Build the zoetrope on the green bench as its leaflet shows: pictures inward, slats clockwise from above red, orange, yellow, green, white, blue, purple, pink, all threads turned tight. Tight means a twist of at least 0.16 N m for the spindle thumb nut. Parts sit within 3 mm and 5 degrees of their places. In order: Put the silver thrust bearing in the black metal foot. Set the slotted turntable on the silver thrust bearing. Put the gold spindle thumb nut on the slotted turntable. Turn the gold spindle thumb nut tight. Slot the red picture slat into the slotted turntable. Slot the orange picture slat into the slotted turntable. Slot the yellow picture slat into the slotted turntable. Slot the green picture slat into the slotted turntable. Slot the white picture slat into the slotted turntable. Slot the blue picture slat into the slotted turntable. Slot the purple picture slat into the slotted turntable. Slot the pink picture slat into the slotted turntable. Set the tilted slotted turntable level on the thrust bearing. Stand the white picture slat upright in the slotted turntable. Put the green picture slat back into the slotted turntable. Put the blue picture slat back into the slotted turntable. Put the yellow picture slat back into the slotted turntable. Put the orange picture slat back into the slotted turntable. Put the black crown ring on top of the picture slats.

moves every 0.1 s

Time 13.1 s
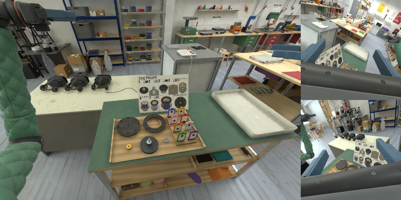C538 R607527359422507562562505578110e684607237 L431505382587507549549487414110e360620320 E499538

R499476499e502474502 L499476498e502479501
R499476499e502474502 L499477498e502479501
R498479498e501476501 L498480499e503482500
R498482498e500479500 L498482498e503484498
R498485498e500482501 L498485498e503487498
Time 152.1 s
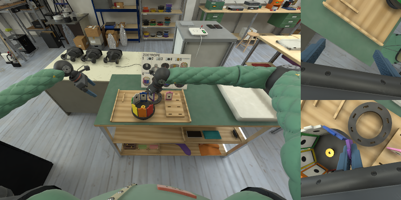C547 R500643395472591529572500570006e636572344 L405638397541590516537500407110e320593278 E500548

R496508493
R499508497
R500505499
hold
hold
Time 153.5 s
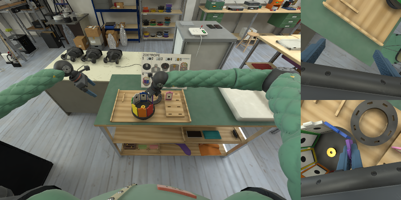C547 R498647393472591529571500570006e634575345 L405638398541590516537500407110e320593278 E500548

R501501499
R501503499
R501504499
R501505499
R501505499
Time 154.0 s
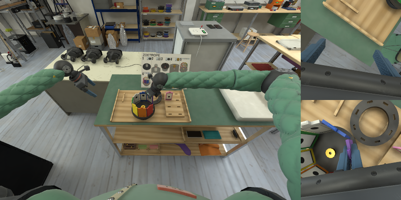C547 R498650393472592529572500569006e634576345 L405638398541590516537500407110e320593278 E500548

R501504499
hold
hold
hold
R498498501500493500500
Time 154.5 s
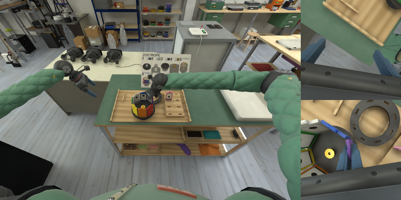C547 R498650393472592529572500570006e634577344 L405638398541590516537500407110e320593278 E500548

R494498503500486500500e493494506
R491498505500482501500e490492508
R491499504500481501500
R491499504500481500500
R490498503500481500500
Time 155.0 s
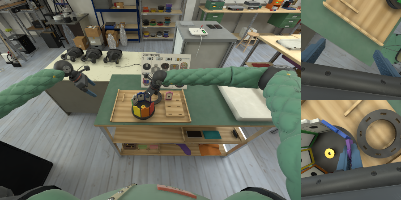C547 R493651396464592518546500589006e631573347 L405638398541590516537500407110e320593278 E500548

R489498502500480500500
R489499501500480501500
R490499500500480501500
R490499500500481500500
R490499499500483500500
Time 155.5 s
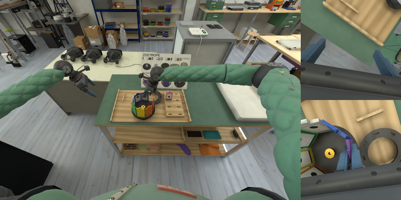C547 R487651397460591505512500599006e626573350 L405638397541590516537500407110e320593278 E500548

R491499498500485500517
R496499498500491500500
hold
hold
hold
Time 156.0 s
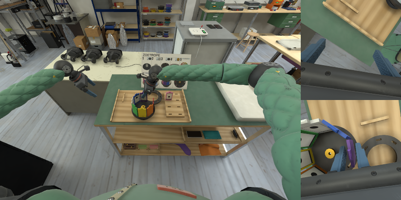C547 R485651397460591500501500600023e623573351 L405638397541590516537500407110e320593278 E500548

hold
hold
R505489499e498495502
R510479499500499500500e504489500
R520467501e512485496
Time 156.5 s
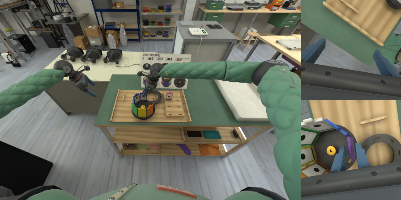C547 R488646397460592500500500600023e625570351 L405638397541590516537500407110e320593278 E500548

R529465502500500501506e518486492
R541477508
R550495513500500501500
R553506516500500502500
R555509518
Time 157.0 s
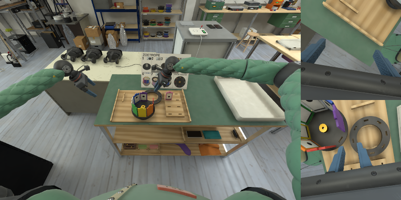C547 R510640404457591500501500600029e641566342 L405637398541590516537500407110e320593278 E500548

R553511516500499502500e521508482
R552513515e519507483
R547518513500500501500e514510486
R539525510e508514490
R524531506e499518497
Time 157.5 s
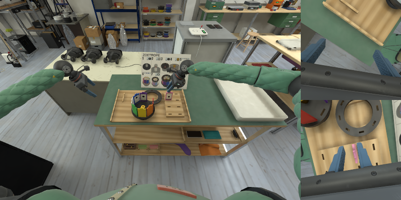C547 R533650411456590500500500600029e652570332 L404638398541590516537500407110e319593278 E500548

R512535502e493519502
R502531499e490517505
R501522499
R501512498
R501503498
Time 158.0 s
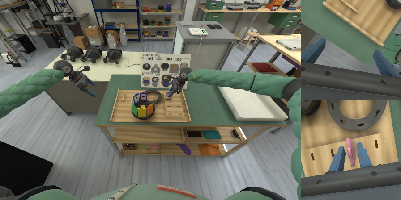C547 R535663411456590500500500600029e651576331 L404638398541590516537500407110e319593278 E500548

R501498499
hold
hold
hold
R500499500
hold
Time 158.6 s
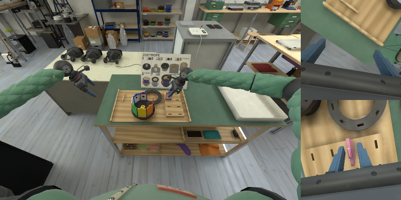C547 R534663412456590500500500600029e651576331 L404638398541590516537500407110e319593278 E500548

hold
hold
hold
R501498498500500500472
hold
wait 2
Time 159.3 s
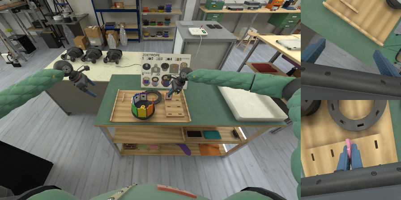C547 R534663411456590500500500600006e651576331 L404638398541590516537500407110e319593278 E500548

R500497499
R500489499
R499478498500501500500
R496465497500505500500
R491459495500508500500
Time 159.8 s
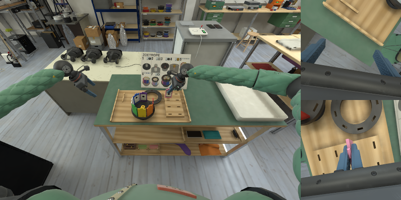C547 R533653411456590502505500600006e652573331 L404638398541590516537500407110e319593278 E500548

R486463494500513500500
R480473492500517501500e494488508
R477485491500519501500
R478493491500520500500
R477495491500520500500
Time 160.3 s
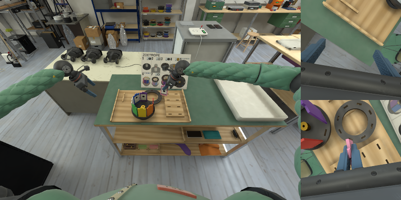C547 R522643407459590515536500593006e651567333 L404638398541590516537500407110e319593278 E500548

R477495491500520500500
R478496490500520500500
R478497490501520500500
R476497487501519500500
R474498485500518500500e477507517
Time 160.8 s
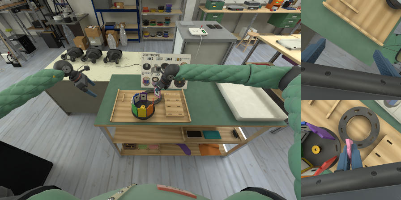C547 R509642402467590529566500575006e644568339 L405638398541590516537500407110e320593278 E500548

R473500481500513500500e475508517
R474502479500507500500e477508515
R480504480
R487506485
R493509490
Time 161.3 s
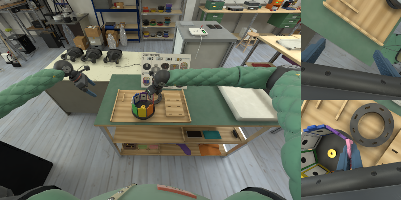C547 R499644394470590532572500569006e636572344 L405638398541590516537500407110e320593278 E500548

R498510495
hold
hold
hold
R501499499500501500500
hold
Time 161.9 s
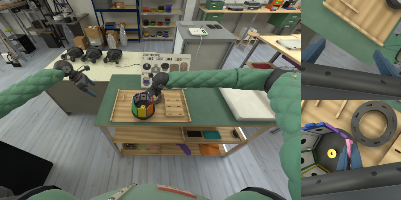C547 R498647393470590532573500569006e635574344 L405638398541590516537500407110e320593278 E500548

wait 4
R502498498
hold
hold
hold
R501500499
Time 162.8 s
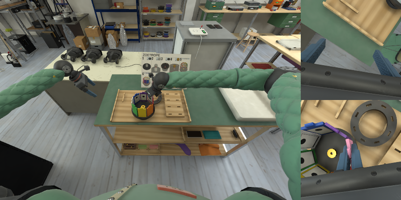C547 R498647393470590532573500568006e636574344 L405638398541590516537500407110e320593278 E500548

R500501499
R500502498
R501503498
R501505498
R501505499
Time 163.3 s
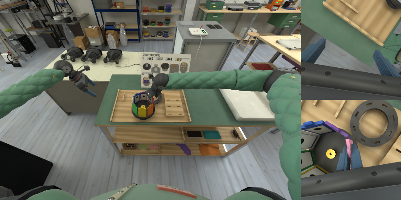C547 R498649393470590532573500568006e635575344 L405638398541590516537500407110e320593278 E500548

R501505498
R501503499
hold
R501499499
hold
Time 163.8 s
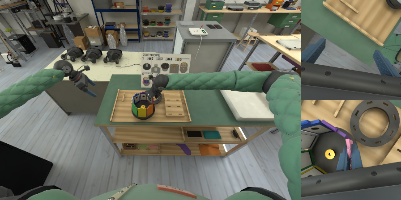C547 R498650393470590532573500568006e635576344 L405638398541590516537500407110e320593278 E500548

hold
R501499499
R501500499501500500517
hold
hold
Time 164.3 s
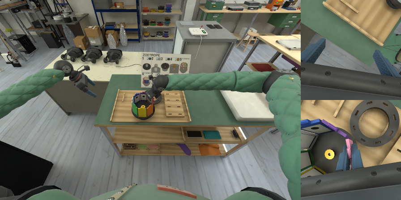C547 R498651393470590533573500568018e635576344 L405638398541590516537500407110e320593278 E500548

hold
hold
hold
hold
R503490496
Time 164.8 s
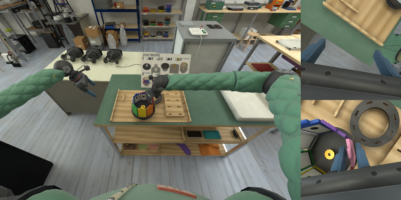C547 R498651393470590532573500568023e635576344 L405638398541590516537500407110e320593278 E500548

R507481493e505491499
R512470491500498501500e509482497
R514468495500496500528
R512481513500491500500
R509501533500486500500
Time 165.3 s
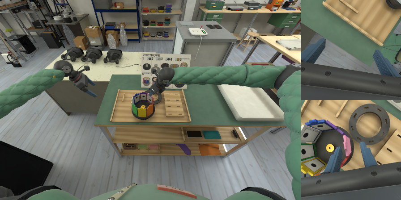C547 R503640395467590530566500575050e641569342 L405637398541590516537500407110e320593279 E500548

R507513545500484501500
R507517549500483501500e487503509
R506524548500484501500e481507512
R506530546501486500500
R505536543501489499500
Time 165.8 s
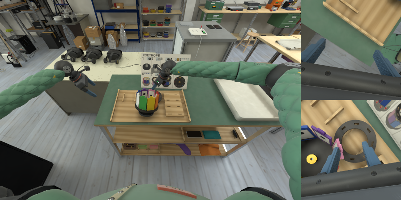C547 R506649420458589518543501590050e636569345 L404638398541590516537500407110e320594279 E500548

R505539539502493499500
R505536532502496500500
R506534527501499500500
R505527520
R503521514
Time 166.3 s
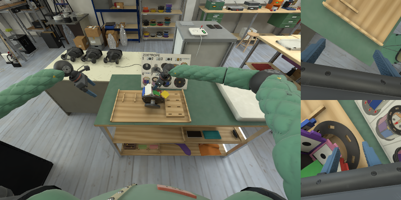C547 R508664435457589516538502593052e627579348 L405638398541590516537500407110e320593278 E500548

R502512509
R501506504
hold
hold
hold
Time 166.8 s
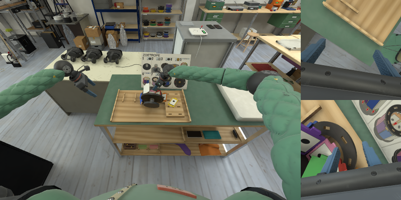C547 R508666436457589516538502592052e626581349 L405638398541590516537500407110e320593279 E500548

hold
hold
hold
hold
hold
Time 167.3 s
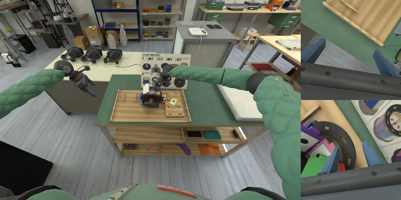C547 R508666437457589516538501592051e626581348 L405638398541590516537500407110e320593279 E500548

hold
hold
hold
hold
hold
hold
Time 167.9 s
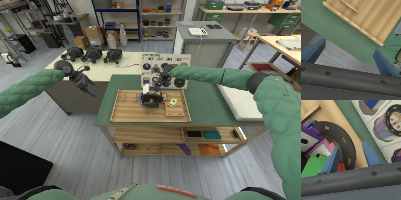C547 R508666437457589516538501592051e626581349 L405638398541590516537500407110e320593279 E500548

L511497497500501502460
L523496495501503505460
L537494493502504508460
L546493492502505511460
L553492491503506512464
